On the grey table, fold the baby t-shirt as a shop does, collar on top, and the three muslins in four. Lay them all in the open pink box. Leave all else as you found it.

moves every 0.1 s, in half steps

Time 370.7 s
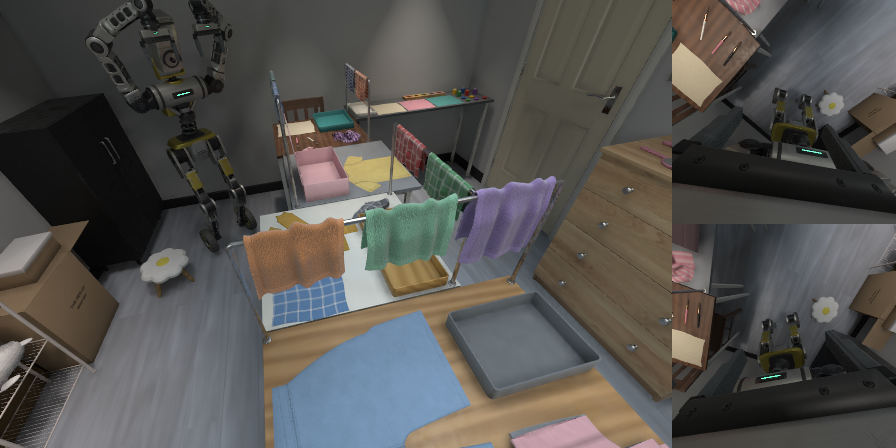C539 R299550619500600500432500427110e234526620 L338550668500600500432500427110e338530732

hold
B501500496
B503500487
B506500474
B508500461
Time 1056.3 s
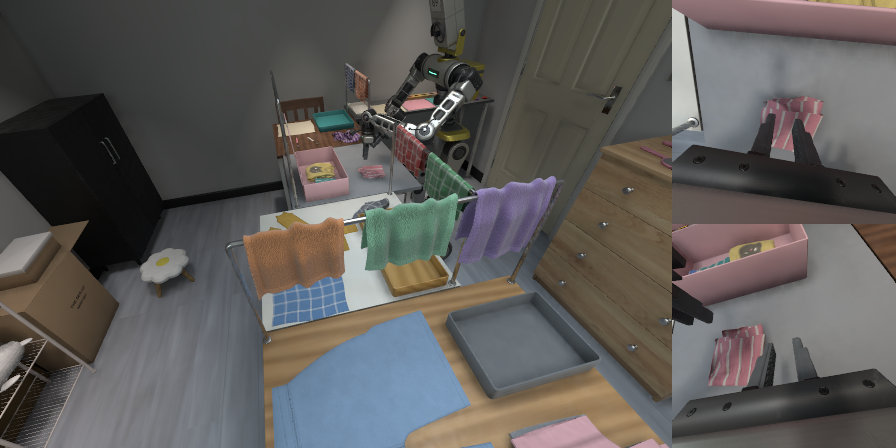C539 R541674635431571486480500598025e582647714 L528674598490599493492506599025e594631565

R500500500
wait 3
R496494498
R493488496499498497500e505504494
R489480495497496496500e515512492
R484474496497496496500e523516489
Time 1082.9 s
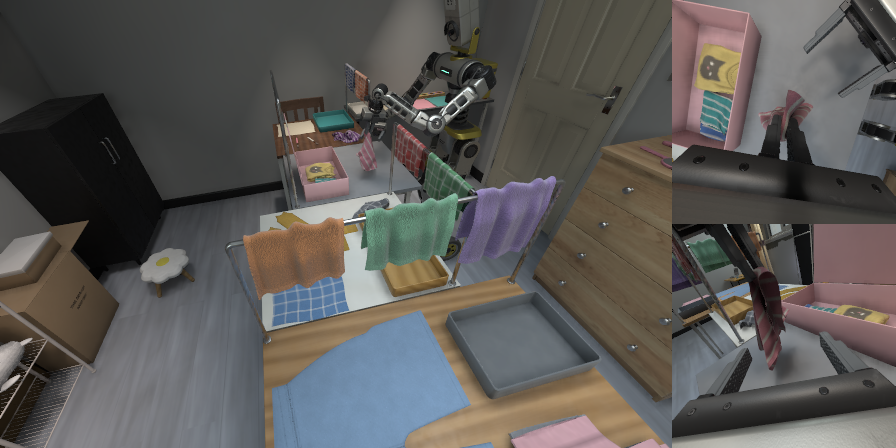C539 R537660628458524413410500543095e606647732 L532641603477595523596517523010e604624570

Re516514486
Re531526469
R501500498e537530463
Re537528458
Re536524455
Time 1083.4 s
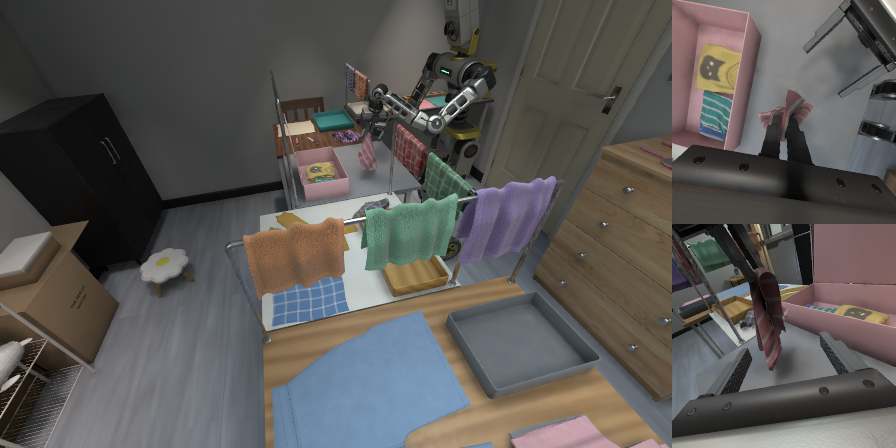C539 R537660628458524412410500543095e613653725 L532641603477595523596517523010e604624570

Re526516466
hold
hold
R500500500500500500494
hold
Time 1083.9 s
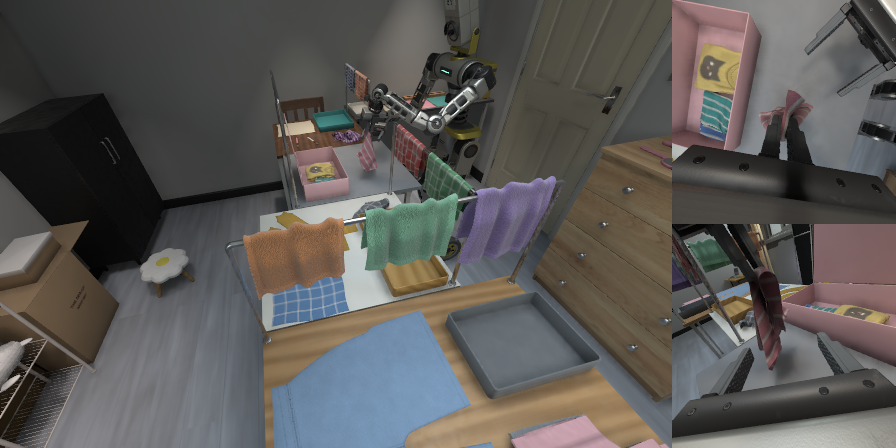C539 R537660628458524413410500543089e617655720 L532641603477595523596517523010e604624570

R500500500500500500494
hold
R499500502500500500494
hold
R500500500500500500494
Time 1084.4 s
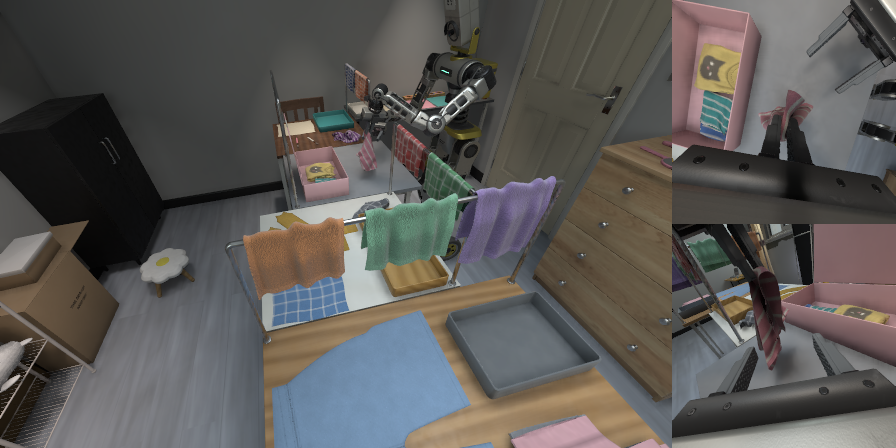C539 R537660628458524413410500543070e617655721 L532641603477595523596517523010e604624570

hold
R500500500500500500494
hold
R500500500500500500494
hold
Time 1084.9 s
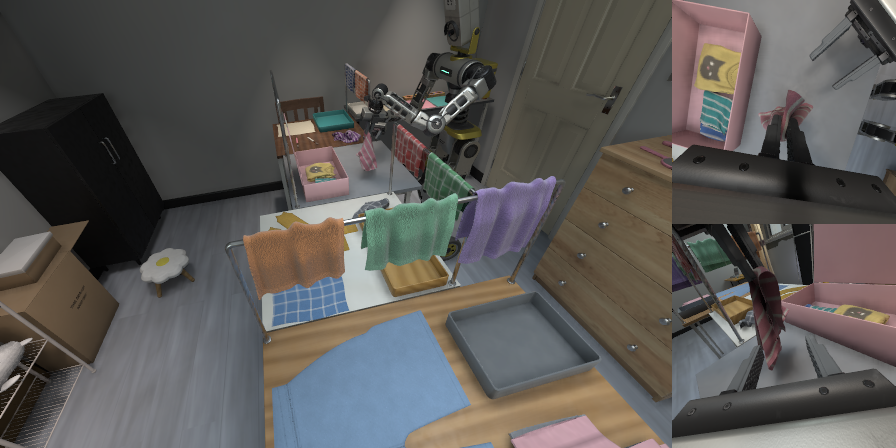C539 R537660628458524413410500543059e617655721 L532641603477595523596517523010e604624570

R500500500500500500494
hold
R500500500500500500494
hold
hold
R499500497
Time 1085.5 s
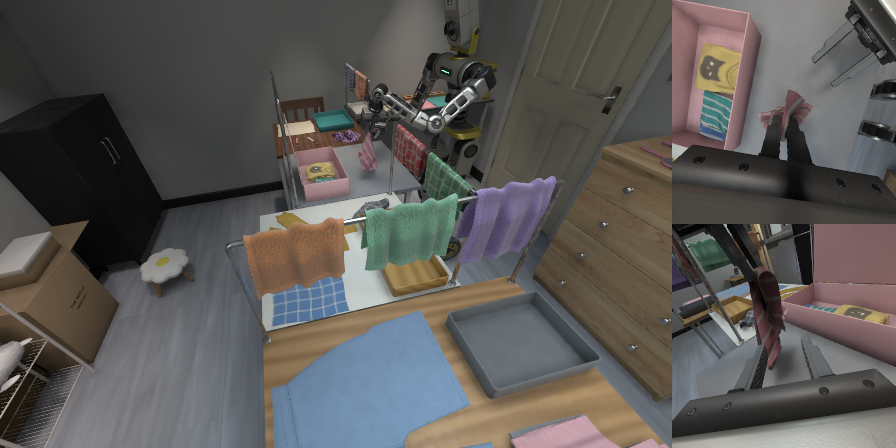C539 R537660628458524413410500543047e617655721 L532641603477595523596517523010e604624570

R499500493
R496502487497500501500
R494502481497500501497
R492504476497500501497
R491504473497500501500
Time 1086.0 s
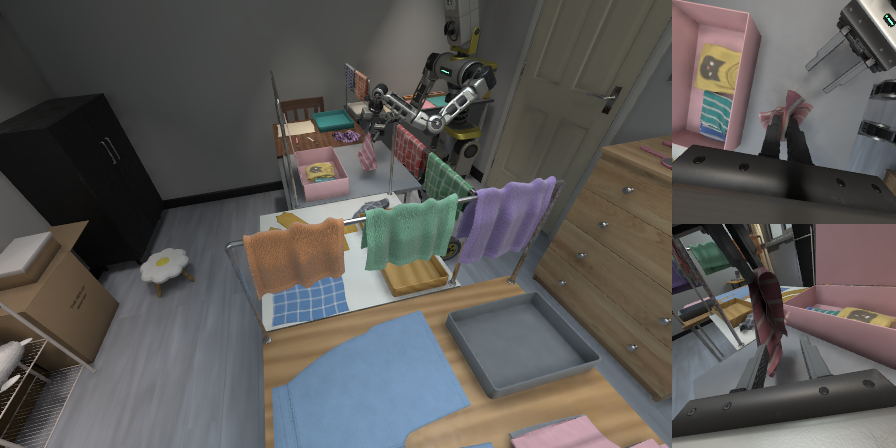C539 R536661623458522412410500543044e615655717 L532641603477595523596517523010e604624570

R489504472497500501500
R488504474
R488504474497500501500
R489504472
R488504474
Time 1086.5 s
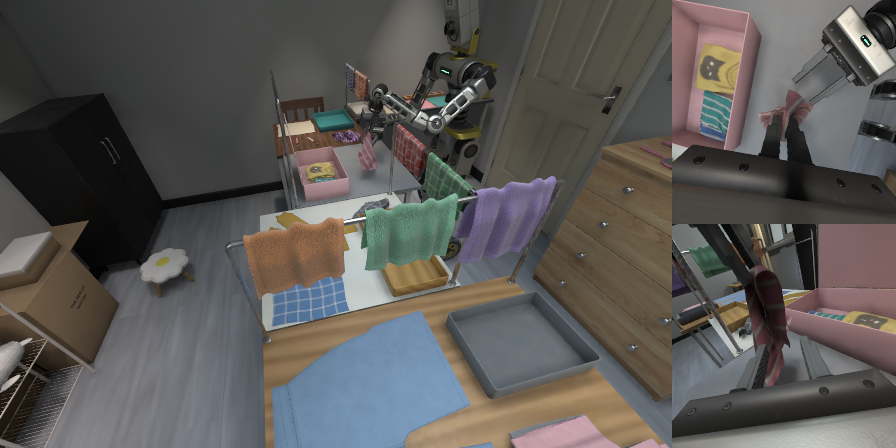C539 R533662615458520412410500543044e612654711 L532641603477595523596517523010e604624570

R488504474
R488502476499500502500
R489504477
R491502482
R495502488
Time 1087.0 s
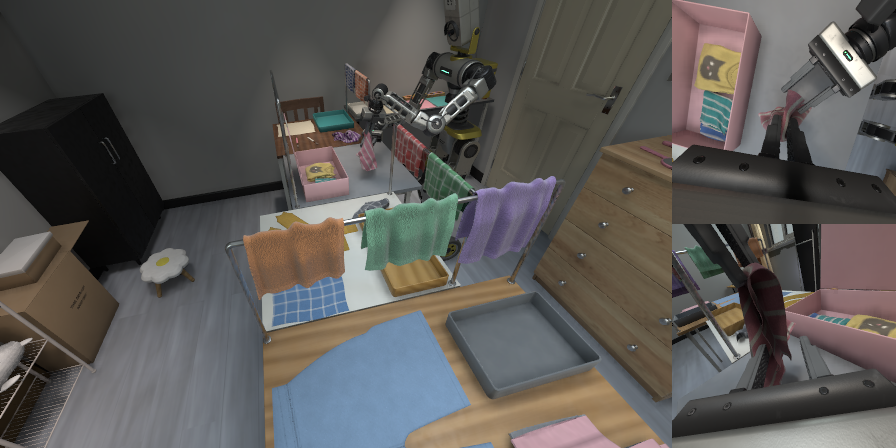C539 R530663610458519411410500543044e608653705 L532641603477595523596517523010e604624570

hold
hold
hold
hold
hold
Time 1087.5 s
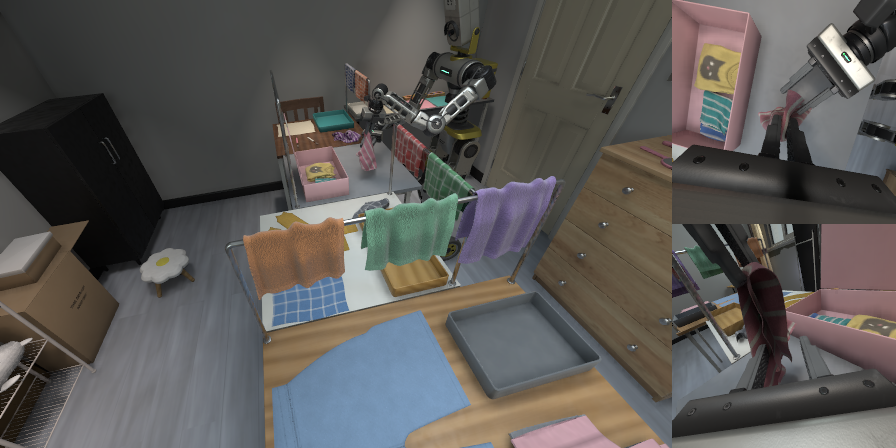C539 R530663609458519411410500543044e608653704 L532641603477595523596517523010e604624570

hold
hold
hold
hold
hold
R497500501498498499494
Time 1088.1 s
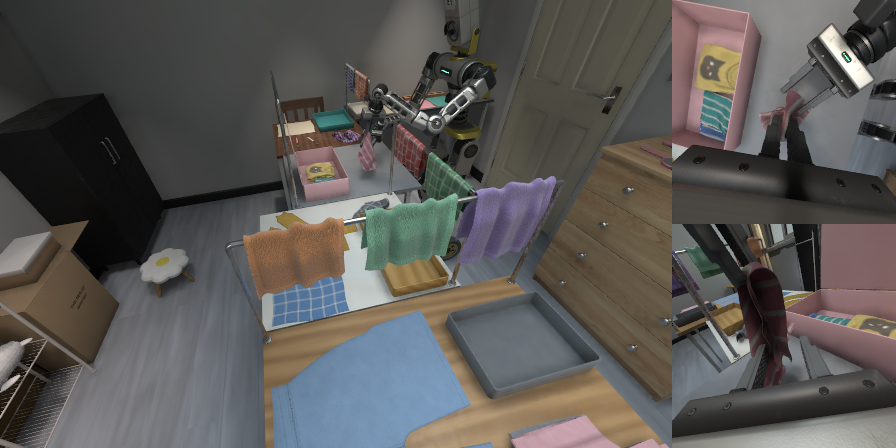C539 R530663609458519411410500543044e608653705 L532641603477595523596517523010e604624570

R496498500 L500500500501502498500
R491498500500496500494
R488500501500494500500 L500500500499504497500
R486500502500492500500 L500500500500504496500
R486498502500492500500 L500500500500504496500
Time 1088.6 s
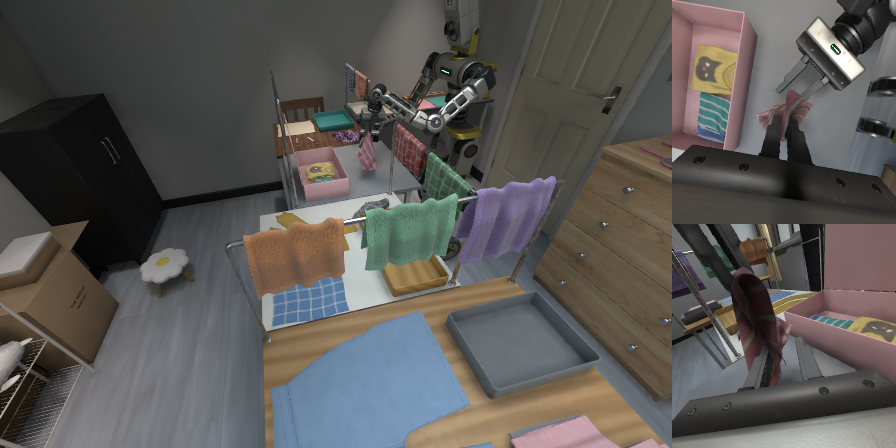C539 R527662609463519409407500538031e604651704 L532641603481595524597515520010e604623570

R486498502500492500500 L500498500502506496500
R486498502500492500500 L500500500502506496500
R486498502500492500500 L500500500499504497500
R486498502500492500500 L500500500499504497500
R487500503500492500500 L500500500502506496500
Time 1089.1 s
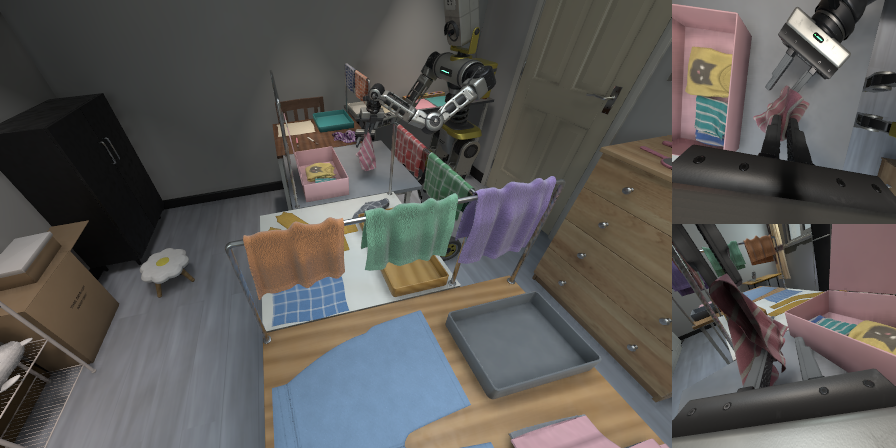C539 R523662610470519406405500530031e599648702 L532641603485596525598512516010e602621571

R486498502500492500500 L500500500502506496500e496486491
R486498502500494500500 L500500500499504497500e497484487
R488498501500494500500 L501500498499504497500e497488492
R493500501 Le497492496
R496500500500498500500 L500500500501502498500
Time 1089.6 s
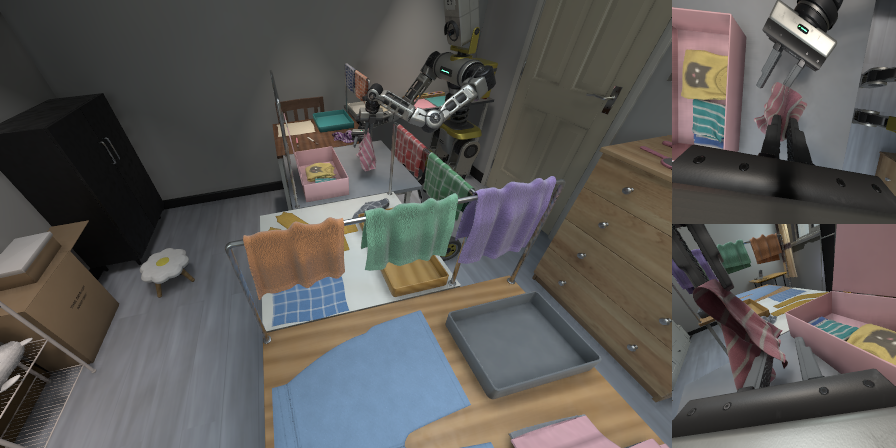C539 R520662610475519405403501525031e595645700 L532641603488596526599509512010e601618569

R497500501500498500500
hold
hold
hold
hold
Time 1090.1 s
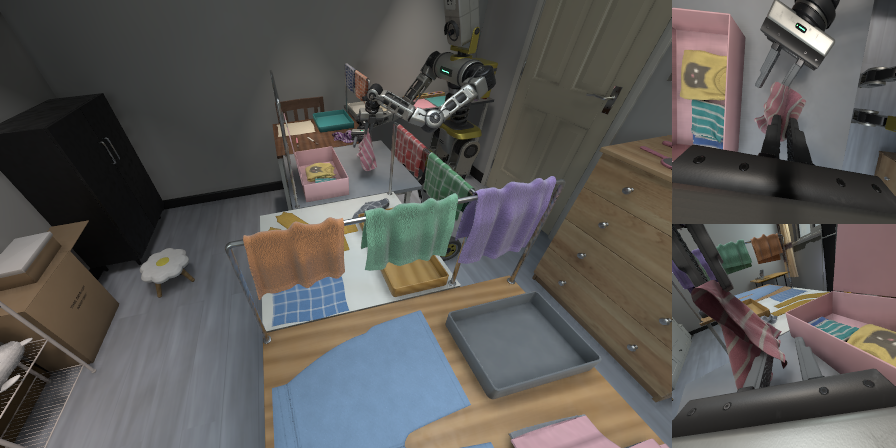C539 R520662610476519405403500525031e594644700 L532641603489596526599509511010e601618569

hold
hold
hold
hold
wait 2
R500500500502500501494
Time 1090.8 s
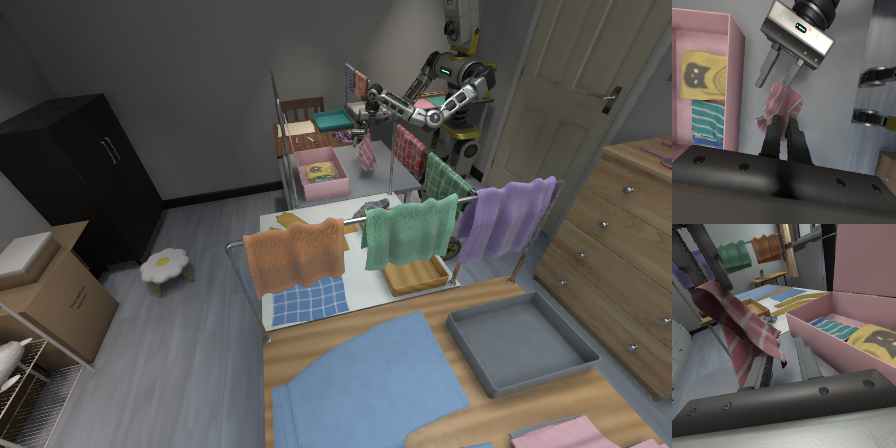C539 R520662610476519405403500525031e594644700 L532641603489596526599509511010e601618569

R498498499503500504500
R498496499501498507494
R497496496504494515500
R497494496504494522500
R496490496504492527500
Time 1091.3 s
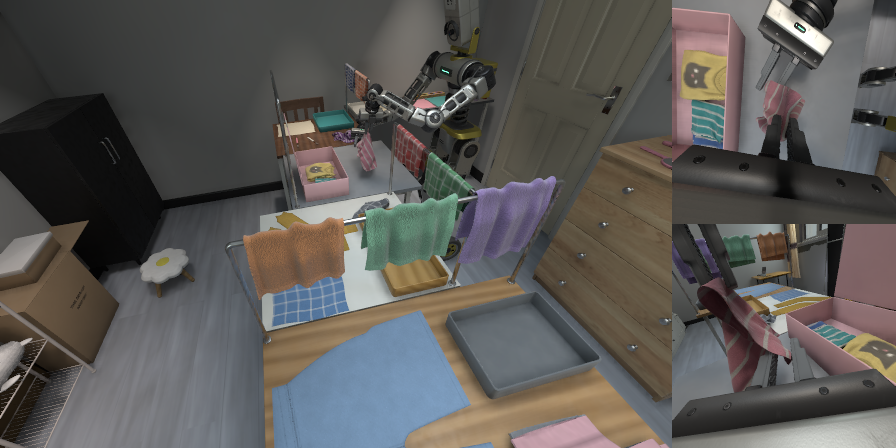C539 R519661610477519405403489522019e594644699 L532641603489596526599509511010e601618569

R496490496506492528500
R494490495508492529500
R496492496508492529500
R496492496505492530500
R495490497505492530500
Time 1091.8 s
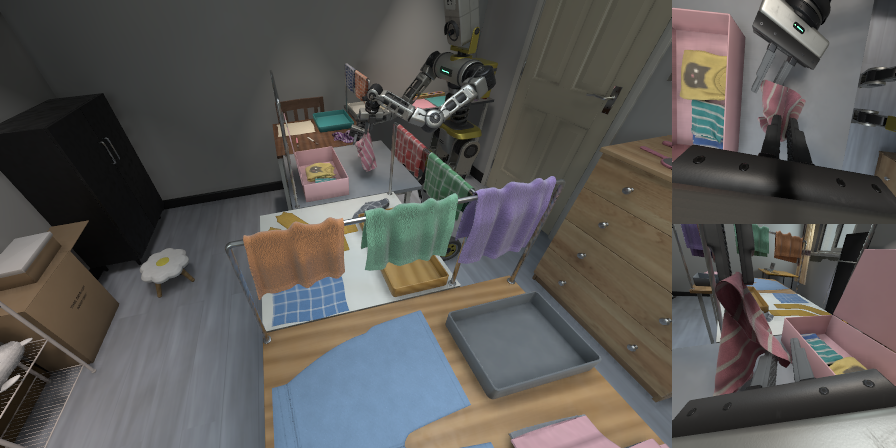C539 R518658608479518404409461512019e591641698 L532641603489596526599509511010e601618569

R496490496506492528500
R496490496506490528500
R496492496506492528500
R495492497505494525500
R496494498504494518500
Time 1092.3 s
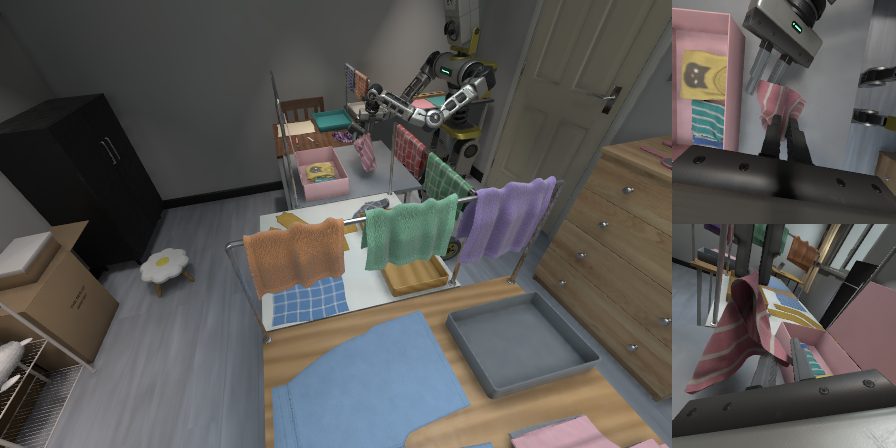C539 R516656607482519403422438503019e589639696 L532641603489596526599509511010e601618569

R498496499502496510500
hold
R500500500502500501500
hold
hold
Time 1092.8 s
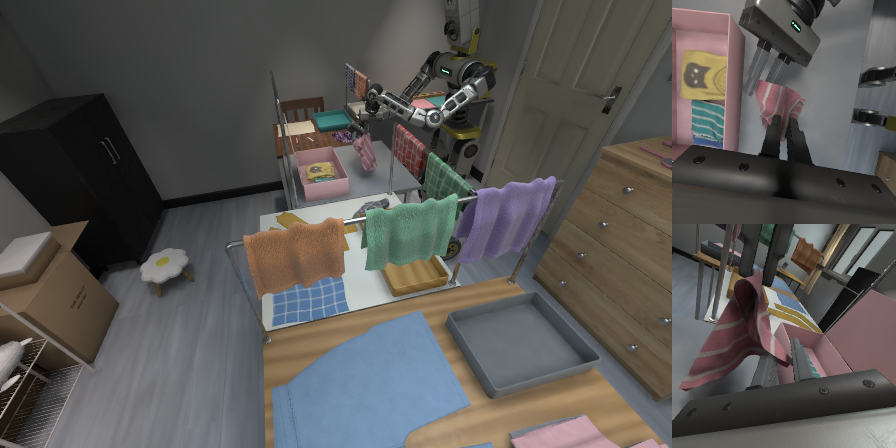C539 R516655607483519403425434500019e588639696 L532641603489596526599509511010e601618569

R501502498500500500497
hold
R504504497500500500496
R504504497
R504504497
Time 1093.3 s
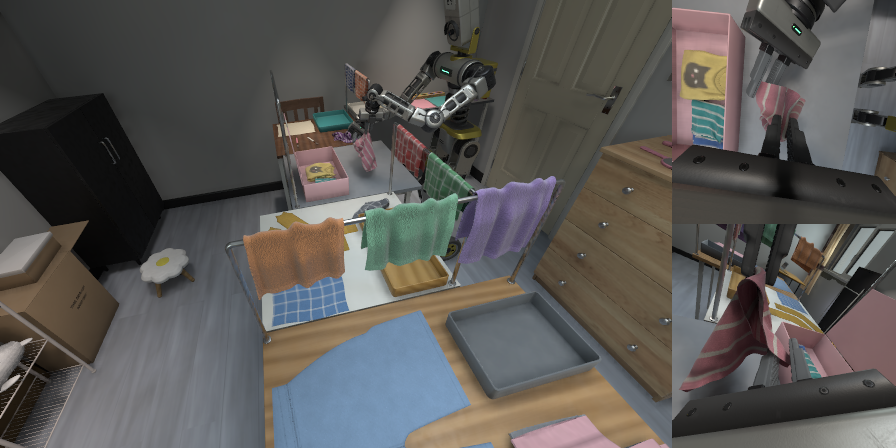C539 R517656607483519403425434500015e589639696 L532641603489596526599509511010e601618569

R504504497500500500497
hold
R501502498500500500497
R501502498
R500500500500500500497
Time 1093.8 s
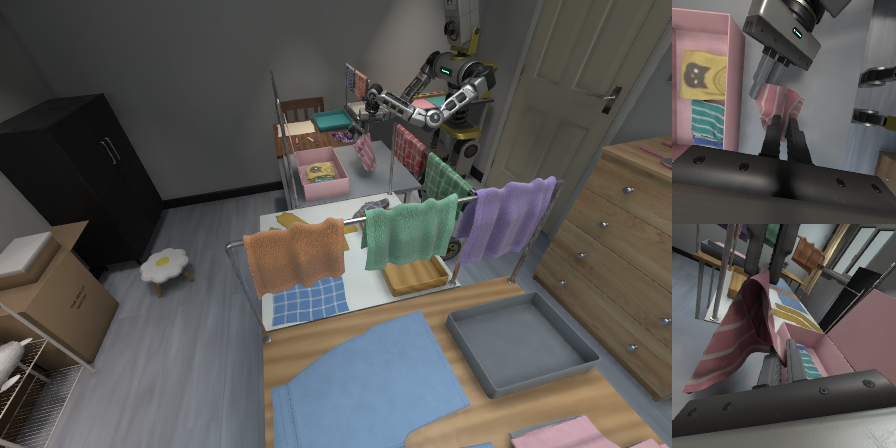C539 R517656606483519403425434501002e589639695 L532641603489596526599509511010e601618569

R500500500
R500500500500500500497
hold
hold
R500500500500500500508
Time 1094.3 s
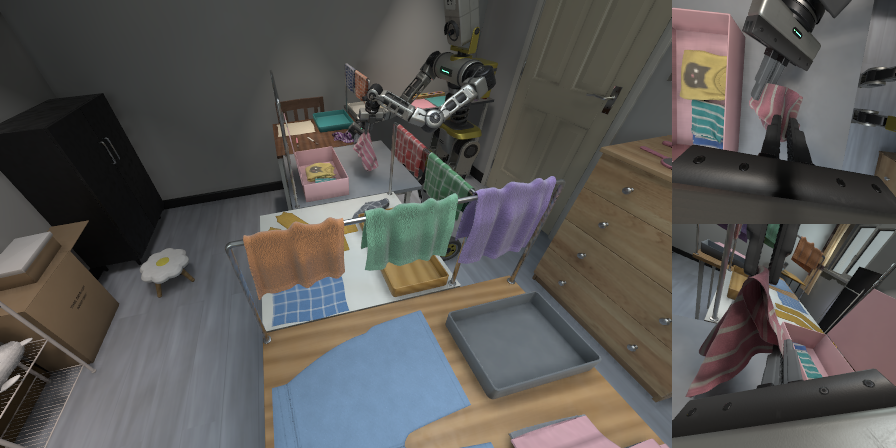C539 R517656606483519403425434501002e589639695 L532641603489596526599509511010e601618569

hold
hold
hold
hold
R500500500500500500504
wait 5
R501500503499500497500
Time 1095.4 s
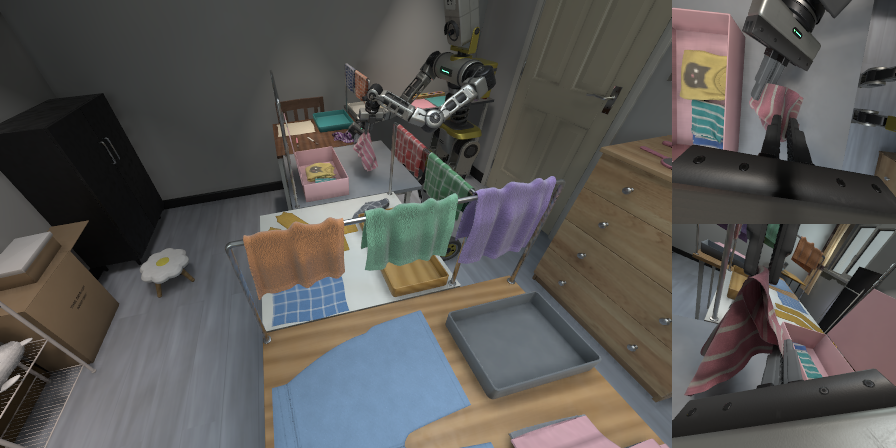C539 R517656606483519403425434501002e589639695 L532641603489596526599509511010e601618569

R502500505500500496500 L500500500502500501500
R504500509504498493500 L500500500504498502500
R505500512506496488500 L500500500503498504500
R506498514506496483500 L500500500504498504500
R509498518508496479500 L500500500506498505500
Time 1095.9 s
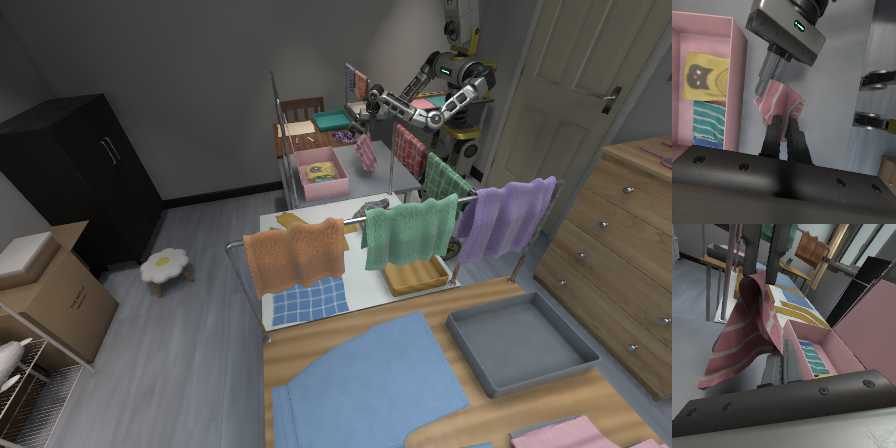C539 R518656609487524404419442497002e588639698 L532641603486595529599511513010e603619568

R512498522512498477500 L500502500506498505500
R511496523514498478500 L499502502508498506500
R509496522514498478500 L498500504508500506500
R511494519515498479500 L499502502508500506500
R512494520517502480500 L499502502508498506500
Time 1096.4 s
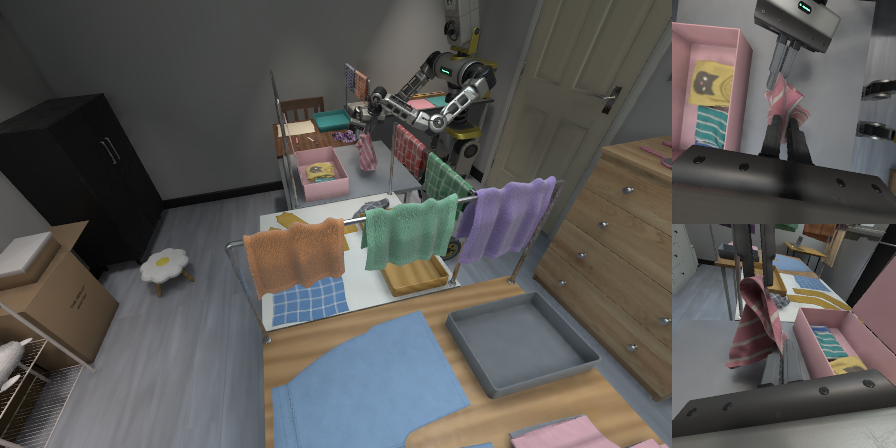C539 R521655615495538408408461489002e585636704 L532642603480591535598516515010e605623567

R511490519520504479500 L501502503506498505500
R512488517522506480500 L503502504507500504500
R510488516523508480500 L501502503509500505500
R510486516525510481500 L503504504509500505500
R510484516526510484500 L502504505507500504500
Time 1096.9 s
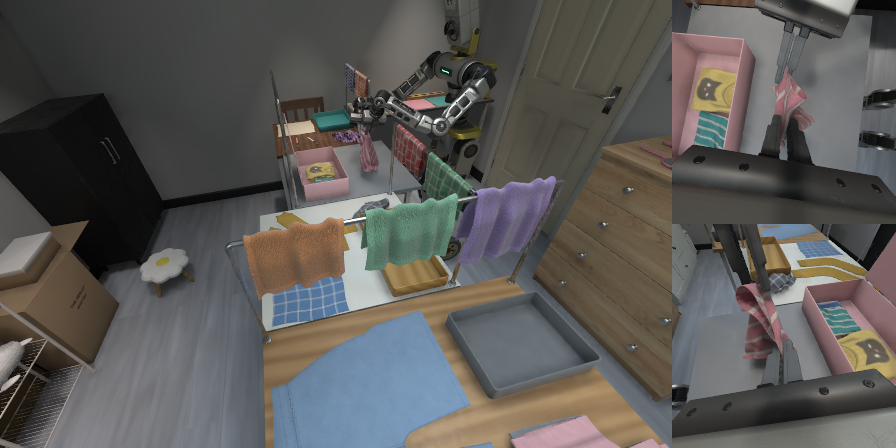C539 R524652620497558418402481490002e581632709 L532642604476587542597519517010e609626566

R509482513524510488500e478472512 L502502505507500504500
R510484512524508492500 L502502505507500504500
R508484511524506497500 L503502504507500504500
R508482511525504499500 L503502504507500504500
R509482509523502503500 L503502504508500502500
